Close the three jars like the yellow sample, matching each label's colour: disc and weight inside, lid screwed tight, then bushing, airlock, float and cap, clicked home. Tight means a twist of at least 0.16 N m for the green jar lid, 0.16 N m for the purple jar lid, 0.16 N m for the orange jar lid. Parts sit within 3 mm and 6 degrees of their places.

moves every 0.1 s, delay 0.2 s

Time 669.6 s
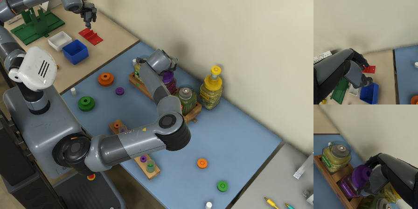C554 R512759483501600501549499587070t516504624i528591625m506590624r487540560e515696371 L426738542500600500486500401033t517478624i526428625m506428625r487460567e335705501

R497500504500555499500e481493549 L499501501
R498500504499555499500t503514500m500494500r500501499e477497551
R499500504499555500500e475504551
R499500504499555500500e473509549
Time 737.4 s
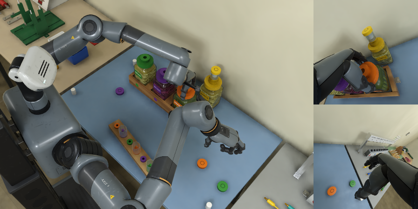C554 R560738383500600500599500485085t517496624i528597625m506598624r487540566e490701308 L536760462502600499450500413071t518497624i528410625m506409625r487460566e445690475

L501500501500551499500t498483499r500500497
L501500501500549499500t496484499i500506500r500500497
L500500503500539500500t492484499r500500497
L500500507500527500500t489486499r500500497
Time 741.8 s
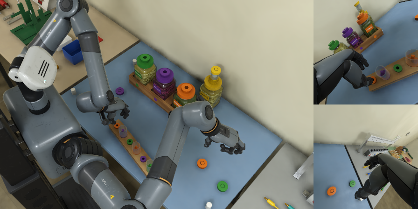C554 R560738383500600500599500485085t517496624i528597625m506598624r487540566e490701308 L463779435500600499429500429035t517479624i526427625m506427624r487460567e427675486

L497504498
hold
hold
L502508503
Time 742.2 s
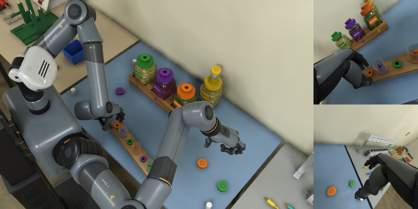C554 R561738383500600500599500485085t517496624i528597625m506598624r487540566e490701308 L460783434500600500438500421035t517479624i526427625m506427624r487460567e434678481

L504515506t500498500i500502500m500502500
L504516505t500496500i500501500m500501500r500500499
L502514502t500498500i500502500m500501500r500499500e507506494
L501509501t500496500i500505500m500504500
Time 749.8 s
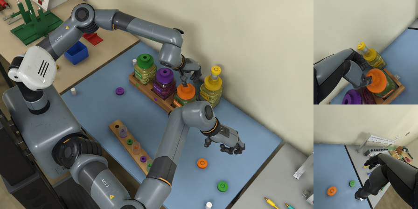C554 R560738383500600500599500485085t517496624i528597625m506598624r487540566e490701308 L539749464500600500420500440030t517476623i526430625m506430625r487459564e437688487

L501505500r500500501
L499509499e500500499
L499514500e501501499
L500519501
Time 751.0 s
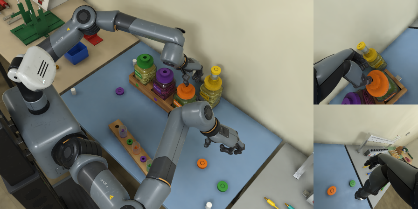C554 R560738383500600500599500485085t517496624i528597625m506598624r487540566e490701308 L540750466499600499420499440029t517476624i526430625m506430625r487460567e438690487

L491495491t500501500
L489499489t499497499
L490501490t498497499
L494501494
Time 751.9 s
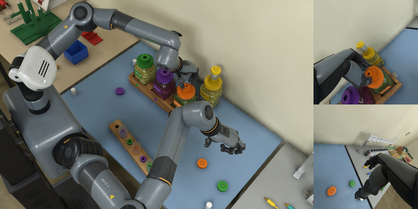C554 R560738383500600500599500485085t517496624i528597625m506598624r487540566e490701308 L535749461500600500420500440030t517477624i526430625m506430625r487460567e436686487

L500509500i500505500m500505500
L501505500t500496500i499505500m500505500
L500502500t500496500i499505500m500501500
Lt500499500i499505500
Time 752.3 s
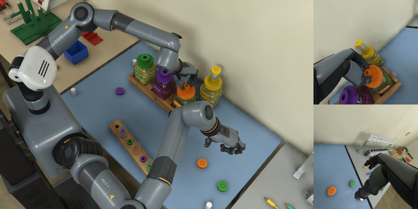C554 R560738383500600500599500485085t517496624i528597625m506598624r487540566e490701308 L535752461500600500420500440022t517473623i525434625m506434625r487460567e436687487

Li500501500m500502500
Lt500496499i500503499m500504499r500500499
L500498500t501492498i500504498m500505498r500500497
L499496500
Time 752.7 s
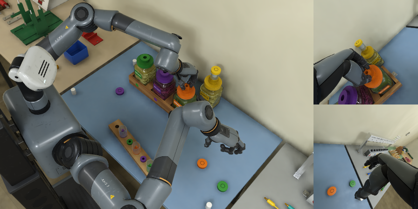C554 R561738383500600500599500485085t517496624i528597625m506598624r487540566e490701308 L535752461500600500420500440019t517471624i525437625m506435625r487460567e436687487

L499496500i500505498m500505498r500500497
Lt500495499i500503499m500504499r500500497
Lr500500497
Lr500500497
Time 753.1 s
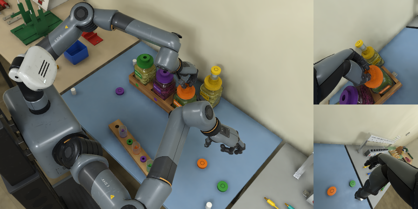C554 R560738383500600500599500485085t517496624i528597625m506598624r487540566e490701308 L535751461500600500420500440010t518465622i525441623m506437624r487460563e436687488

Lt500502501i500499501m500501500
Lt500504501i500497501m500499500r500500501
Lt500509501i501493501m500495500r500500504
Lt500510501i501490501m500492501r500500506
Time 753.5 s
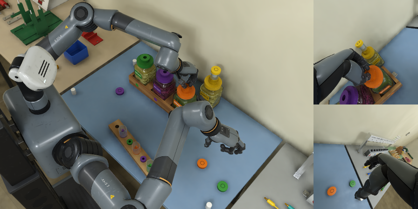C554 R561738383500600500599500485085t517496624i528597625m506598624r487540566e490701308 L535751461500600500420500440010t517465623i525440624m506438624r487460560e436687488

L500498500t500508500i501492500m500493500r500500505
L499490499
L497482497t500501500i500499500m500499500
L489481489t500506500i501495500m500495500
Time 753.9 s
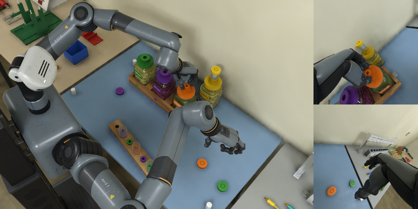C554 R561738383500600500599500485085t517496624i528597625m506598624r487540566e490701308 L535750461500600500420500440029t517476623i526430625m506430624r487460566e436687487

L481486480t500509500i501492500m500492500
L472497470
L465508463
L463515461t500501500e494487493
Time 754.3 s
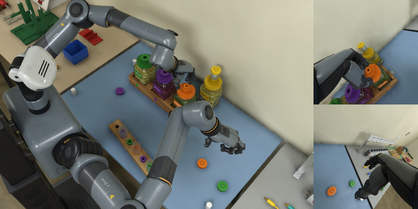C554 R560738383500600500599500485085t517496624i528597625m506598624r487540566e490701308 L529744455500600500420500440042t517482623i526424625m506424624r487460567e433683487

L464519462e497488490
L464522463
L465524463
L466525463
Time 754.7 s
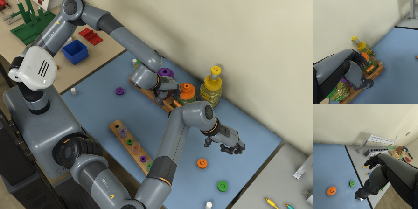C554 R560738383500600500599500485085t517496624i528597625m506598624r487540566e490701308 L513751438501600500420500440046t517485623i526422625m506422624r487460567e431677484

L466526464
L466527464
L466528465
L468528466e513502471
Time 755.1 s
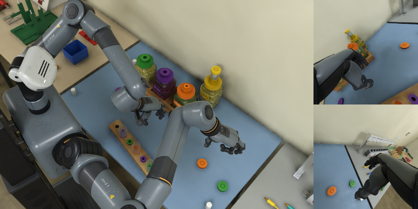C554 R560738383500600500599500485085t517496624i528597625m506598624r487540566e490701308 L496763420500600500420500440046t517485623i526422625m506422624r487460567e435676475

L470527468e513503470
L476522475e511505476
L484515483e507504484
L492507492
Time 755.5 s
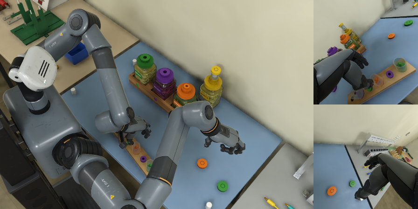C554 R560738383500600500599500485085t517496624i528597625m506598624r487540566e490701308 L484775406500600500420500440046t517485623i526422625m506422624r487460567e441677462

L497502498
hold
hold
L504507503t500498500i500502500m500502500
L506514505t500494500
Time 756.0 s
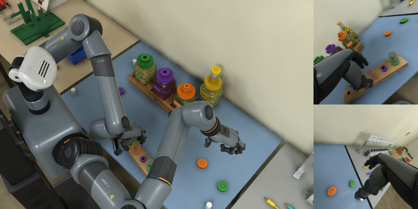C554 R560738383500600500599500485085t517496624i528597625m506598624r487540566e490701308 L482777404500600500420500440046t517485623i526422625m506422624r487460567e442678460

L505516504t501480497i499509499m500509498r500499498
L503514502t500497500i500504500m500504500r500499500
L501509501t500499501i500504501m500504501r500500501
L500505500t500494499i500503500m500503500r500500501
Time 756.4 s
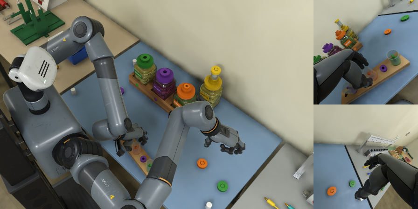C554 R561738383500600500599500485085t517496624i528597625m506598624r487540566e490701308 L483781406500600500420500440035t517477623i526425624m506425624r487460566e444680460

Lt502475492i499512497m500511496r500500497
Lt504461484i499519494m500518493
Lt505461482i498519493m500519492r500500497
Lt505460481i498521493m500522491r500500497
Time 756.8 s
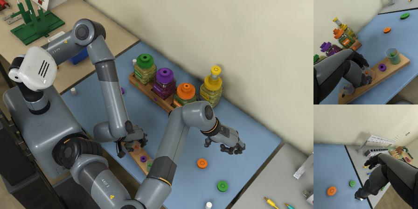C554 R560738383500600500599500485085t517496624i528597625m506598624r487540566e490701308 L484784406500600500420500440028t517474623i526430624m506428624r487459566e445682459

L500499501i498521493m500523491
L500497501r500500497
L500490500r500500497
L500483500
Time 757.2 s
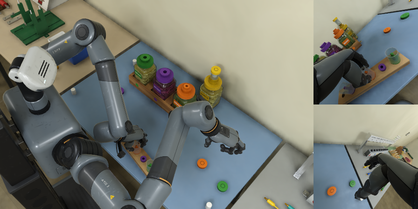C554 R560738383500600500599500485085t517496624i528597625m506598624r487540566e490701308 L484784406500600500420500440026t516472623i526431624m506428624r487459562e445682459

L502476503r500499497
L504474505
L506478507
L506486507
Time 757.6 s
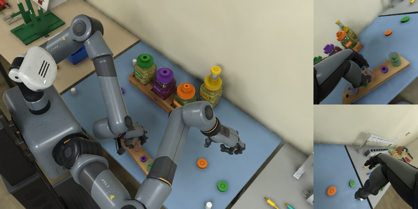C554 R560738383500600500599500485085t517496624i528597625m506598624r487540566e490701308 L484777406500600500420500440026t516472623i526431624m506428624r487459558e442679462

L504493504t507460481r500499499
hold
L500500500
hold
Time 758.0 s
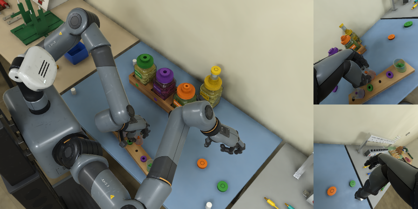C554 R560738383500600500599500485085t517496624i528597625m506598624r487540566e490701308 L486770409500600500420500440026t516472623i526431624m506428624r487458557e439676466

L501500501
L506496507
L513491515
L522484524
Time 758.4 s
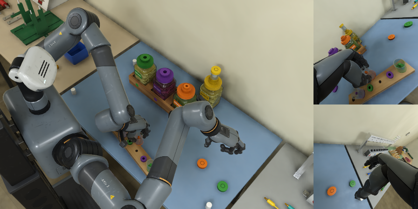C554 R560738383500600500599500485085t517496624i528597625m506598624r487540566e490701308 L486770409500600500420500440026t517472623i526431624m506429624r486457556e439676466

L528477530
L530471533
L530467533
L530466532e487496517
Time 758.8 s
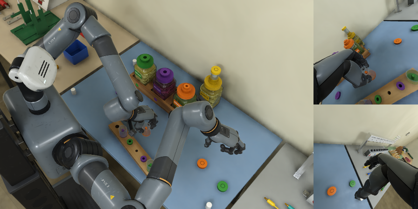C554 R561738383500600500599500485085t517496624i528597625m506598624r487540566e490701308 L497762420500600500420500440026t517472623i526431624m506429624r486457556e434676476

L530466532
L530466532
L531468533
L532470534
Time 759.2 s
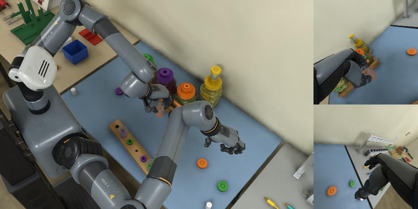C554 R560738383500600500599500485085t517496624i528597625m506598624r487540566e490701308 L509749433500600500420500440026t517472623i526431624m506429624r486457556e430675482

L533475535
L534482536
L533490536
L527497529
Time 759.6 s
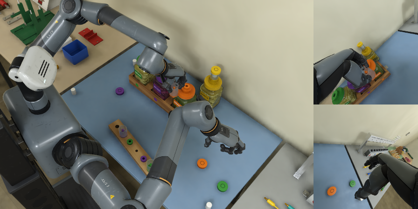C554 R560738383500600500599500485085t517496624i528597625m506598624r487540566e490701308 L523736448499600500420499440026t517472623i526431624m506429624r486457556e430677485

L519502520
L509502509
hold
hold
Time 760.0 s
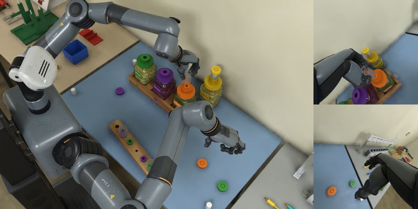C554 R561738383500600500599500485085t517496624i528597625m506598624r487540566e490701308 L535734461499600500420499440026t517472623i526431624m506429624r486457556e434682486

hold
L500501499501500500500
L500504499502500500500
L499506498502500500500
